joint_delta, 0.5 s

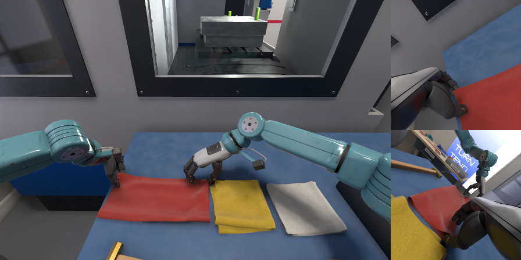R joints 88 24 -84 71 117 -58 -62, 564 -18 25, -1 17 -99, -8 98 17, 37, tips 15 21 124, 21 73 125, 4 73 125. L joints 88 53 -83 105 58 -69 69, 572 234 26, -14 -17 -98, -97 -17 17, 37, tips 15 -21 125, 21 -73 125, 5 -73 125. Torso joints 200. Base. Head 0 36. Camera 203 0 469, 81 0 -58, 0 -100 0

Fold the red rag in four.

R514506504508499487513501t500500500i500500500m500501500 L512494506488507494478501t500501499i500499499m500500500
